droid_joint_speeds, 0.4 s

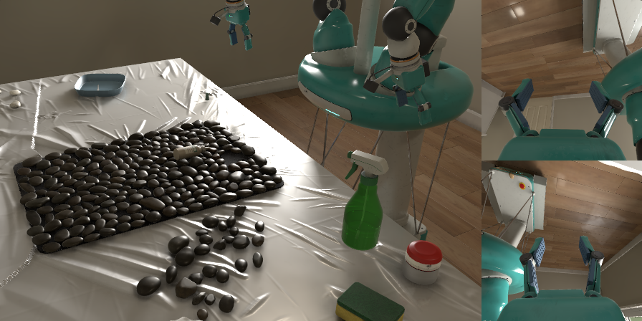R joints 21 10 129 -35 50 -8, 301 -357 866, -20 -6 -98, 25 -97 1, 62. L joints 27 2 133 -37 58 -15, 231 390 892, -33 9 -94, -26 -97 0, 96. Torso joints 489. Camera 1142 1196 1404, -42 -76 -49, -88 47 2

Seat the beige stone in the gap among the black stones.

[0.33, -0.12, 0.21, -0.21, 0.08, -0.13, 0.35, 0.03, -0.02, 0.03, -0.01, -0.02, -0.01, 0.00, 0.000]
